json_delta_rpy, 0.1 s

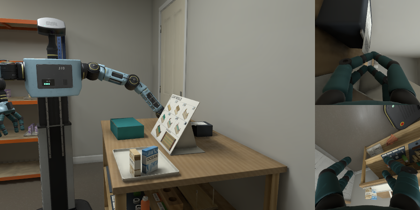R 413 -238 142, 26 23 -94, -70 71 -2, 71, tips 19 -44 131, 19 44 131, -19 44 131, -19 -44 131. L 451 730 80, 94 28 -17, 17 4 99, 0, tips 19 13 133, 19 5 125, -19 -6 131, -19 6 131. Base. Camera 1631 -188 414, -85 50 -14, 51 86 1

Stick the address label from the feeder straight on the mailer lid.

{"left": {"position": {"x": -1.7, "y": -1.0, "z": 1.7}, "index": {"index_x": 0.0, "index_y": -1.4, "index_z": -0.2}}}
